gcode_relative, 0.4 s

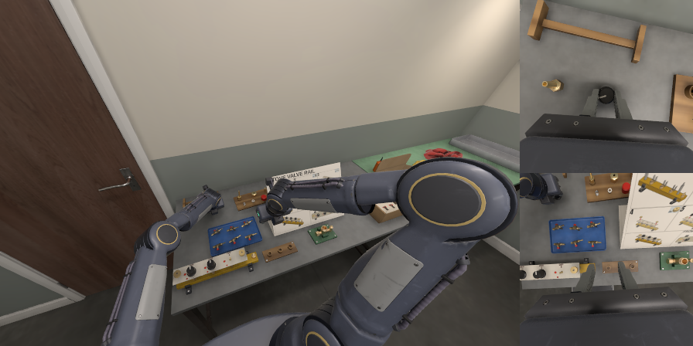R 425 -203 245, 36 0 -93, 1 -100 0, 42. L 736 2 20, 44 5 -89, 10 -99 0, 27. Base. Head -20 39. Camera 54 -30 795, 73 -27 -63, -34 -94 0

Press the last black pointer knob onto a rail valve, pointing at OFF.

T2 G91 G1 X-0.4 Y-0.1 Z2.2 A0.0 B0.0 C0.0 S0.0
